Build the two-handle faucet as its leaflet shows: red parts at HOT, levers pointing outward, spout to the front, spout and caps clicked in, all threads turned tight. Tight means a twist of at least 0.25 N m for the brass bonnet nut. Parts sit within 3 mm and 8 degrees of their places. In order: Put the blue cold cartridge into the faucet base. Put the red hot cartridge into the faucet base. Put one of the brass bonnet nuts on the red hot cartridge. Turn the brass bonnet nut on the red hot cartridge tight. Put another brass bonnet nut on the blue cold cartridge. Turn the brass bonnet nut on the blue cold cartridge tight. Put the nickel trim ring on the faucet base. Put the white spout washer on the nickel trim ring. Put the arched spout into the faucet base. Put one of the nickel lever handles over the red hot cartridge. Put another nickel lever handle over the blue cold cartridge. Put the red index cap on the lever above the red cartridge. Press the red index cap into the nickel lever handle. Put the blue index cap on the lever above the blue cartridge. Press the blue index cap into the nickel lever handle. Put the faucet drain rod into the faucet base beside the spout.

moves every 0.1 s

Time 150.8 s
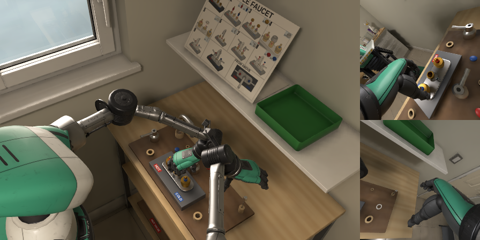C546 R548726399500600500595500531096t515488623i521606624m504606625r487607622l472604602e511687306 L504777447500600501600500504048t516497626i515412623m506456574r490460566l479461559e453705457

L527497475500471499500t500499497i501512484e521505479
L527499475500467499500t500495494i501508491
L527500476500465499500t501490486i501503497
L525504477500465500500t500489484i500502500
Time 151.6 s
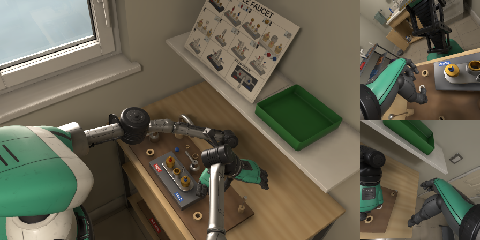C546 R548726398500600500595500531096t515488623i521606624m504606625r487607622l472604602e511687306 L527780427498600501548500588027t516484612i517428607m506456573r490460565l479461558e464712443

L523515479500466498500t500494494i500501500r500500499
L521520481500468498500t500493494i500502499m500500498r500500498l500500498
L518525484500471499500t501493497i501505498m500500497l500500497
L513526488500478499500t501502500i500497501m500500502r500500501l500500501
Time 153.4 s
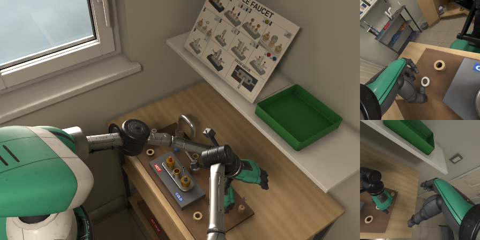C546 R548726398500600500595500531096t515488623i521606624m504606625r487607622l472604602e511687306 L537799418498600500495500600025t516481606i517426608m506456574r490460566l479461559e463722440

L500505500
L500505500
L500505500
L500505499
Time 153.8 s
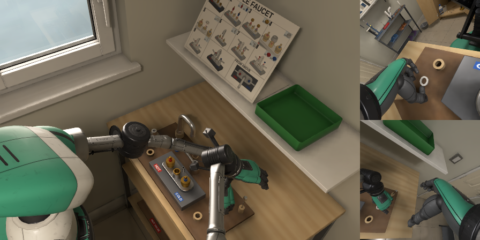C546 R548726398500600500595500531096t515488623i521606624m504606625r487607622l472604602e511687306 L537801418498600500495500600025t516481606i517426608m506456574r490460566l479461559e463723438

L500506500
L500506500
L500505500
L500505500
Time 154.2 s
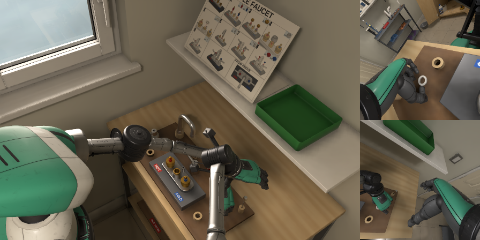C546 R548726398500600500595500531096t515488623i521606624m504606625r487607622l472604602e511687306 L537803418498600500495500600025t516481606i517426608m506456574r490460566l479461559e464725436

L500504500
L500504500
L500503500
L500503500
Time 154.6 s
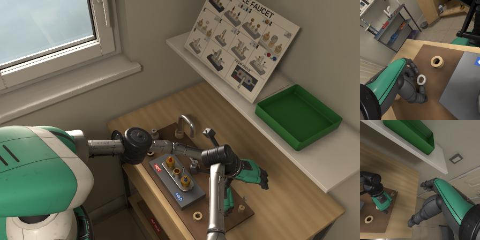C546 R548726398500600500595500531096t515488623i521606624m504606625r487607622l472604602e511687306 L537805418498600500495500600025t516481606i517426608m506456574r490460566l479461559e465725433

hold
hold
L499500500
Li499500500
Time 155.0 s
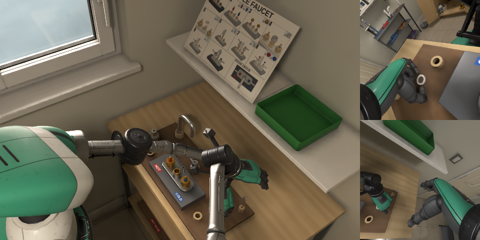C546 R548726398500600500595500531096t515488623i521606624m504606625r487607622l472604602e511687306 L537805418498600500495500600025t516481606i517426608m506456574r490460566l479461559e465726433

hold
hold
Lt501496500i501505500
hold
Li501505500
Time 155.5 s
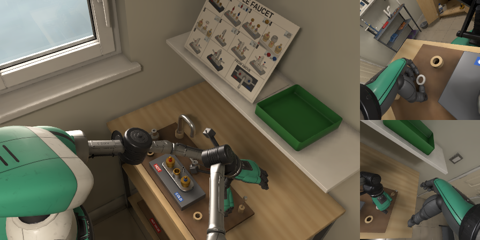C546 R548726398500600500595500531096t515488623i521606624m504606625r487607622l472604602e511687306 L537806418498600500495500600019t517478607i517430608m506456574r490460566l479461559e465726433

L500500500t500498500i500505500
Lt500498500i500505500
Lt500497500i500505500
Lt501497500i501505500
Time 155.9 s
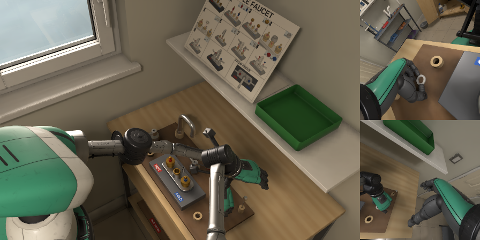C546 R548726398500600500595500531096t515488623i521606624m504606625r487607622l472604602e511687306 L537805418498600500495500600014t517475607i518435608m506456574r490460566l479461559e465726433

Lt500501500i500501500
Lt500499499i500502499m500500499r500500499l500500499
L500501500t500497498i501504498m500500497r500500497l501500497
L500501500i501503498
Lt500496499i501504498m500500497r500500497
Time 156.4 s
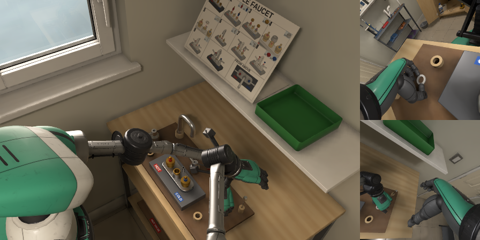C546 R548726398500600500595500531096t515488623i521606624m504606625r487607622l472604602e511687306 L537806418498600500495500600014t517474606i518435608m506456571r490460563l479461557e465726433

Lm500500497r500500497l500500498
Lm500500497l500500498
L499502499m500500497r500500497l500500498
Lm500500497l500499498
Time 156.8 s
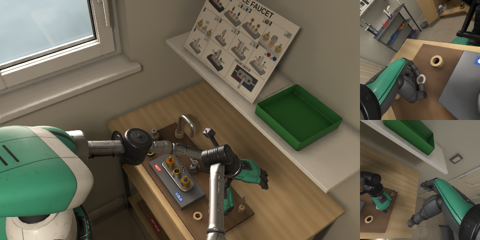C546 R548726398500600500595500531096t515488623i521606624m504606625r487607622l472604602e511687306 L537806418498600500495500600013t517474606i518434608m506456568r490460560l479461555e465726433

hold
Lm500499498r500499498l500499499
hold
L500500499
L500496499m500500499r499499499l500499499
L500492499
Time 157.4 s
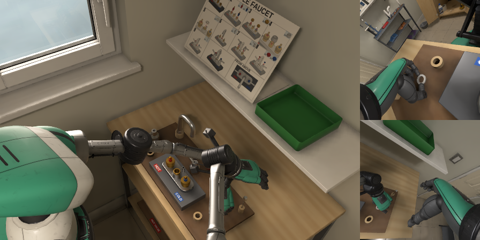C546 R548726398500600500595500531096t515488623i521606624m504606625r487607622l472604602e511687306 L537805418498600500495500600014t517474607i518434608m506455565r490459558l478459553e465725433

L500489500
L499488500
L499486500
L499479501
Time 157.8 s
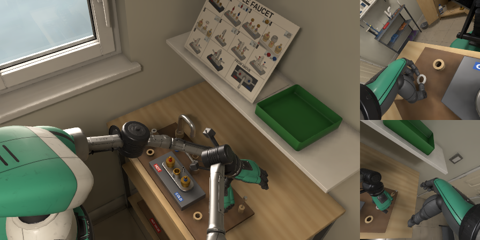C546 R548726398500600501595500531096t515488623i521606624m504606625r487607622l472604602e511687306 L537800418498600500495500600014t517474607i518434608m506455564r490459557l478459552e463723438

L497471503
L492464508499500501500
L485460514e482479532
L477462521
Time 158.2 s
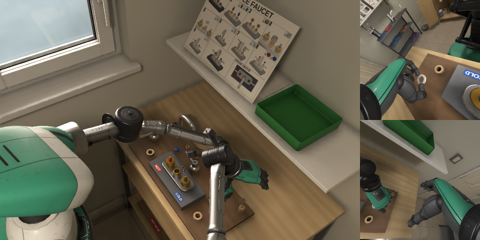C546 R548726398500600501595500531096t515488623i521606624m504606625r487607622l472604602e511687306 L532784422498600500495500600014t517474607i518434608m506455564r490459557l478459552e457717449

L470468527
L465476532
L463483535
L461492536e462491525
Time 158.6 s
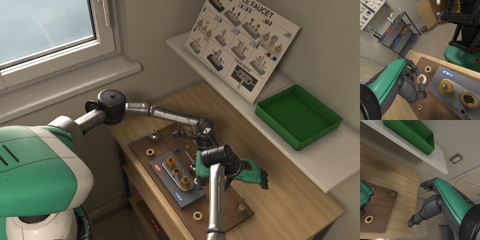C546 R548726399500600501595500531096t515488623i521606624m504606625r487607622l472604602e511687306 L518775435498600500495500600014t517474607i518434608m506455564r490459557l478459552e443711464

L460498537
L462503535
L465509532
L473514525
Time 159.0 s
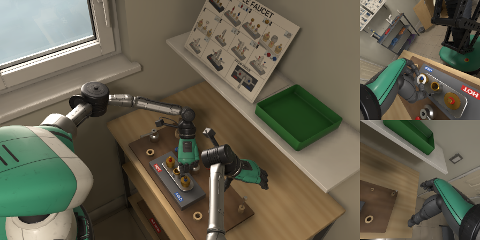C546 R548726398500600501595500531096t515488623i521606624m504606625r487607622l472604602e511687306 L503777449498600500495500600014t517474607i518434608m506455564r490459557l478459552e428709471

L482519516
L491518509
L496514503500500501500
L500508500
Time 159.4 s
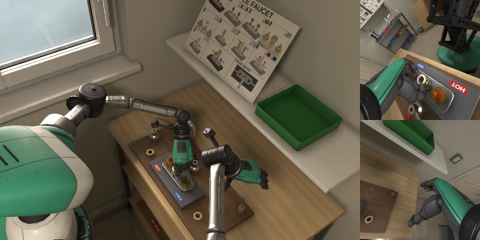C546 R548726398500600500595500531096t515488623i521606624m504606625r487607622l472604602e511687306 L500784452497600499495501600014t517474607i518434608m506455564r490459557l478459552e425711472

L500504499
hold
hold
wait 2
L501500501500500499500
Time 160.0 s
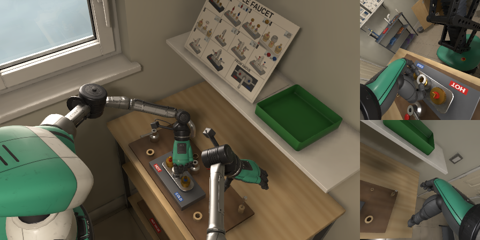C546 R548726398500600500595500531096t515488623i521606624m504606625r487607622l472604602e511687306 L500785452497600499495500600014t517474607i518434608m506455564r490459557l478459552e425712471

L503502501501500498500
L503503501501499498500
L502504500
L500503500
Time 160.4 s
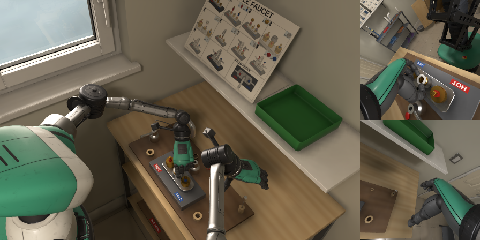C546 R548726398500600500595500531096t515488623i521606624m504606625r487607622l472604602e511687306 L501786453499600500494500600014t517474607i518434608m506455564r490459557l478459552e425712471

L500503499
L500503500
L500503500
L500502500
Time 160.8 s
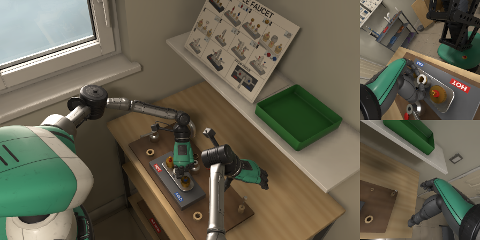C546 R548726398500600500595500531096t515488623i521606624m504606625r487607622l472604602e511687306 L501787453499600500494500600014t517474607i518434608m506455564r490459557l478459552e426713471

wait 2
Lt500498499i500503500r500499500
Lt500499500i500501500r500499500
Lt500501500i500499500r500501500
Lt500502500i500498500r500501500
Lt500503500i500497500
Lt500503500i500497500
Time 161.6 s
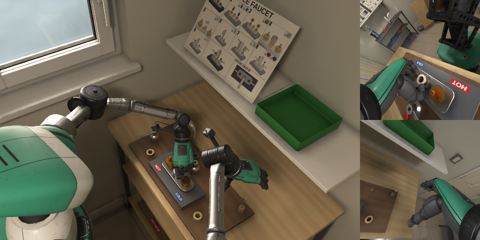C546 R548726398500600500595500531096t515488623i521606624m504606625r487607622l472604602e511687306 L501787453499600500494500600016t517475607i518433608m506455564r490459558l478459552e426713471

Lt499505500i499494500m500501503r500500502l500500502
Lm500501506l501502503
Lt499502500m500501507r500501506l501502503
Lm500500506l500501502
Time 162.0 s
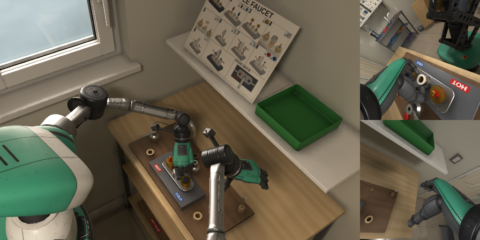C546 R548726398500600500595500531096t515488623i521606624m504606625r487607622l472604602e511687306 L501787453499600500494500600023t516480607i517427608m506457570r490459560l479460555e426713471

L500498500m500500504r500500504l500500502
L500494500r500500502l500500502
L500487500r500500502e498493502
L500478501r500500502l500500502e497490503
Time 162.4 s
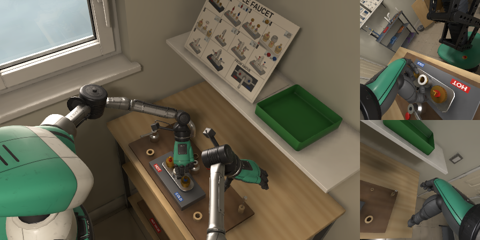C546 R548726399500600500595500531096t515488623i521606624m504606625r487607622l472604602e511687306 L501785453499600500494500600023t516480607i517427608m506457574r490460565l478461557e425712471

L500473504e496488504
L500474506
L500478508l501500501
L500484507
